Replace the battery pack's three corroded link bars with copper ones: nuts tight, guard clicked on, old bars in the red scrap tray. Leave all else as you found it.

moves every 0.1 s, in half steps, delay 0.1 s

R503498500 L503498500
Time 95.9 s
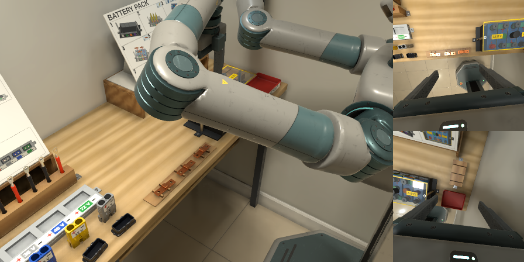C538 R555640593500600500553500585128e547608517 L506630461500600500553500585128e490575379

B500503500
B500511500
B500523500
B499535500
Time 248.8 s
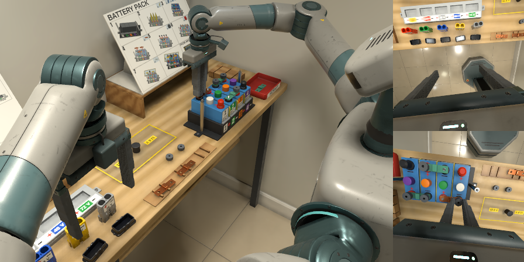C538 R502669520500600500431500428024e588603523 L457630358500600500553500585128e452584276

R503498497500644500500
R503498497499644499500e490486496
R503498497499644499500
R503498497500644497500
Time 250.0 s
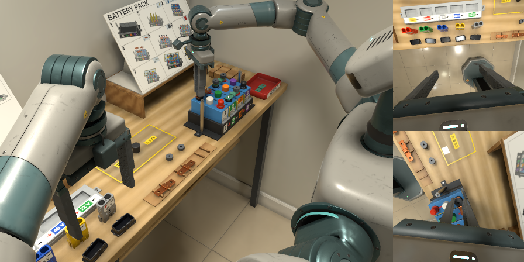C538 R502669520500600500463500593024e588600523 L457630358500600500553500585128e452584276

hold
R500496497500496500510
R500496497500484500508
R501496499500446500500e493498499
R503498497499404499500
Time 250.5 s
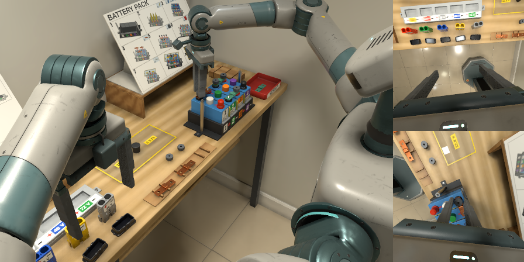C538 R502669520500600500461500592032e588600523 L457630358500600500553500585128e452584276

R504498499499374499500
R503498497500362500500
R501498499499358501500
R501498499499358501500e494506500
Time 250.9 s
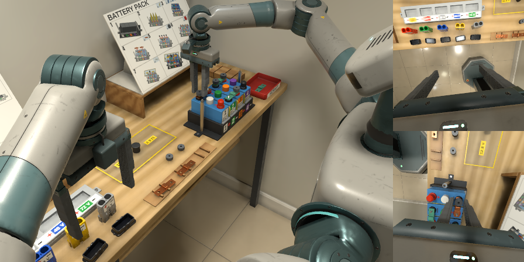C538 R502669520500600500414501552032e588601523 L457630358500600500553500585128e452584276

R501498499499358501500
R501498499500358500500
R501498499501356501500
R503498500500356500500
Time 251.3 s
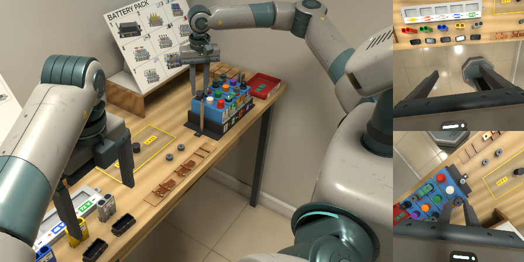C538 R502669520500600500404500472032e588602523 L457630358500600500553500585128e452584276

R503498500499356501500e496510501
R503498500499358501500
R501498499499358501500
R501498499499358501500
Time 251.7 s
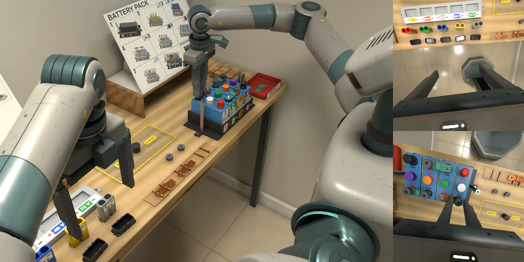C538 R502669520500600500456500410032e588604523 L457630358500600500553500585128e452584276

R501498499500358500500e494508500
R501498499500358500500
R501498499500356500500
R501498499499356501500e494506500
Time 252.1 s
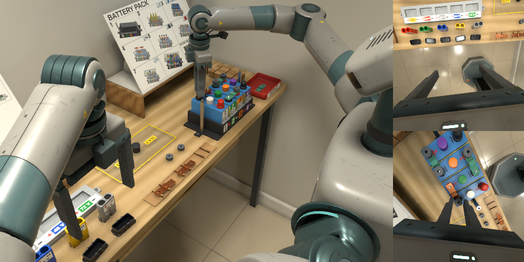C538 R502669520500600500536500407032e588605524 L457630358500600500553500585128e452584276

R501498499499356501500
R501498499499358501500
R501498499500358500500
R501498499500358500500
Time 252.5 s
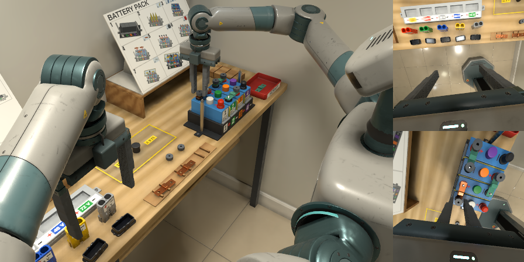C538 R502669520500600500593500463032e588607524 L457630358500600500553500585128e452584276

R501498499500358500500e493502499
R501498499500364500500
R501498499500398500500
R501498499500440500469
